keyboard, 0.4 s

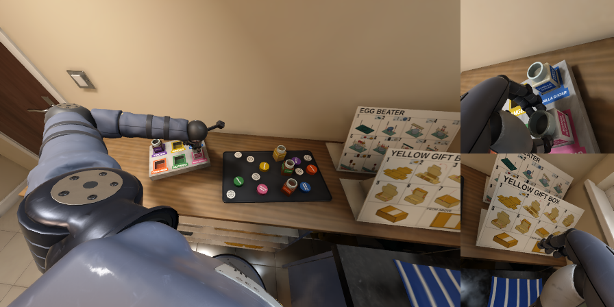R 498 264 -13, 0 100 0, 55 0 83, 96, tips 15 -12 123, 21 106 124, 4 106 125, -13 107 122, -28 104 102. L -160 540 482, -4 100 1, 52 2 -85, 30, tips 16 -24 124, 25 -69 125, 6 -69 125, -10 -43 56, -22 -42 51. Base. Head 34 50. Camera 634, 0 77 64, 100 0 0

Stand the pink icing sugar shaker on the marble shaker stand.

L> f7 x15
